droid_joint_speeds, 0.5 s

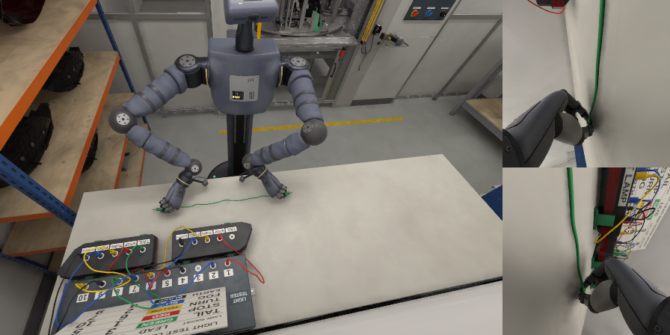R joints 77 47 -126 110 8 -93 70, 496 -362 12, 10 -80 -59, 99 10 4, 0, tips 14 36 124, 16 58 126, 6 44 64, -10 41 57, -21 40 52. L joints 85 4 -136 102 52 -107 100, 446 179 12, -5 81 -59, -100 -9 -4, 0, tips 14 -36 124, 16 -58 126, 7 -44 65, -10 -41 58, -21 -41 52. Torso joints 744. Base. Camera 966 -74 908, -60 10 -79, 8 99 6

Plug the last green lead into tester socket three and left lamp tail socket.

[0.22, 0.15, 0.17, 0.25, 0.20, -0.07, -0.03, 1.00, -0.001, -0.016, 0.007, -0.003, 0.019, 0.008, 0.000, 0.002, -0.002, -0.002, 0.002, -0.002, 0.000, 0.000, 0.000, 0.28, 0.21, 0.24, 0.33, 0.08, 0.01, 0.00, 1.00, -0.002, 0.018, 0.006, -0.003, -0.019, 0.008, 0.000, -0.002, -0.004, -0.002, -0.002, -0.002, -0.001, -0.003, -0.002, 0.001, 0.000, 0.000, 0.000]
